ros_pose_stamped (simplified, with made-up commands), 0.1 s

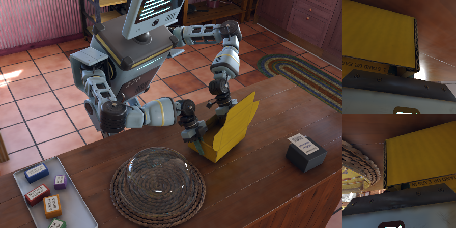R 602 -108 44, 57 1 -82, 0 100 1, 9. L 614 117 46, 57 0 -82, 2 100 1, 9. Base. Camera 1181 -1027 1104, -50 60 -63, 74 67 5
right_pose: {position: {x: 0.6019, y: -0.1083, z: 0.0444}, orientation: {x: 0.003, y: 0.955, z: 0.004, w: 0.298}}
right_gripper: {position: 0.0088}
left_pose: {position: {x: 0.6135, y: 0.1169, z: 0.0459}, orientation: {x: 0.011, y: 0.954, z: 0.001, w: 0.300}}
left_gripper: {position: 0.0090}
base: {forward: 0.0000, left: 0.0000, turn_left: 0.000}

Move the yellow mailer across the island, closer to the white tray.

right_pose: {position: {x: 0.6019, y: -0.1083, z: 0.0384}, orientation: {x: 0.003, y: 0.955, z: 0.004, w: 0.298}}
right_gripper: {position: 0.0005}
left_pose: {position: {x: 0.6135, y: 0.1169, z: 0.0399}, orientation: {x: 0.011, y: 0.954, z: 0.001, w: 0.300}}
left_gripper: {position: 0.0000}
